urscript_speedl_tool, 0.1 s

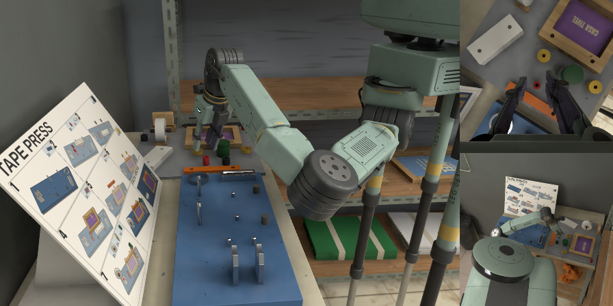R -69 387 910, -23 92 31, 81 0 59, 35. Base. Camera 1311, 0 42 91, 100 0 0

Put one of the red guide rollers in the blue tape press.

speedl(in_tool([-0.003, -0.002, 0.009, 0.00, 0.00, 0.00]), a=5)
rq_move(180)
set_base([0.000, 0.000, 0.00])
